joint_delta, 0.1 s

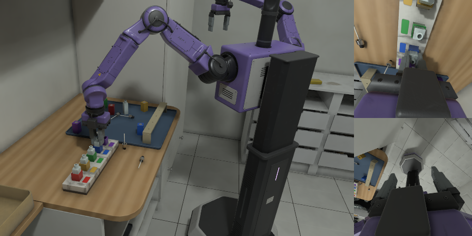R joints 132 29 80 85 78 131 -170, 464 -102 418, 0 0 -100, 0 -100 0, 94. L joints 148 38 -69 97 41 -47 56, 187 686 78, 0 0 -100, 67 74 0, 21. Torso joints 736. Base. Camera -778 986 704, 73 -51 -46, -54 -84 6

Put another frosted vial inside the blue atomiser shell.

R500499500500500500500500 L497506504497500505498493 B500500500
